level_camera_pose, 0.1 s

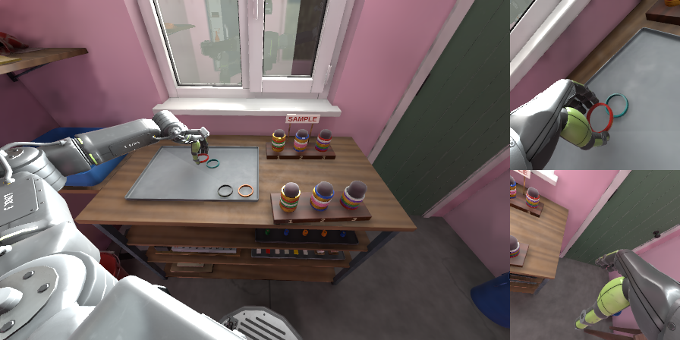R 521 155 163, 0 100 0, 39 0 92, 96, tips 15 -12 123, 21 106 124, 4 106 125, -13 107 122, -28 104 102. L -224 442 556, 0 100 -1, -19 0 -98, 53, tips 15 -13 124, 21 -81 126, 4 -80 125, -12 -75 121, -28 -90 109. Base. Head 23 43. Camera 510, 0 68 73, 100 0 0
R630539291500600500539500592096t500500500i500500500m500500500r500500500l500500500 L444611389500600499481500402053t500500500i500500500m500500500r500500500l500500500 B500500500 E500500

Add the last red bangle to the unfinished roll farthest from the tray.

L456605383500600499480499402038t501491499i499508499m500506499r500501500
